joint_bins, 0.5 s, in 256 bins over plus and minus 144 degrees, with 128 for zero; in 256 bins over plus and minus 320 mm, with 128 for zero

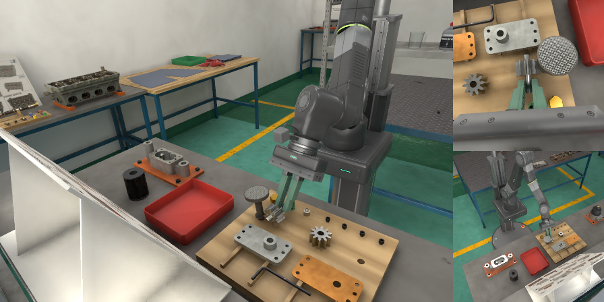R joints -17 34 104 -41 18 60, 600 68 54, 49 -5 -87, -11 -99 0, 11. Torso joints 441. Base. Camera 1056 329 465, -65 -60 -46, -65 76 -7

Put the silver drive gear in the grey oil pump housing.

124 124 126 134 134 125 15 128 128 128 128
